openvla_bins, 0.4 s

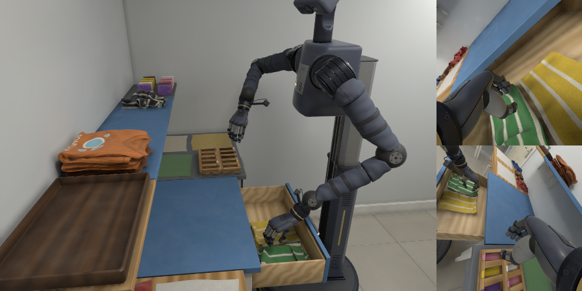R 106 -35 1462, -6 92 40, -40 34 -85, 34, tips 15 23 124, 21 71 125, 4 71 125, -13 71 122, -27 74 109. L 227 373 1194, -9 93 37, 99 5 11, 29, tips 15 -26 124, 21 -69 125, 4 -71 125, -12 -73 122, -28 -75 109. Base. Camera 1556, -2 -91 -41

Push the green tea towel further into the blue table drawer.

128 128 128 128 128 128 90 128 128 128 128 128 128 128 128 128 128 128 128 128 128 128 134 136 114 128 124 134 94 128 128 128 128 128 128 128 128 128 128 128 128 128 128 128 128 128 128
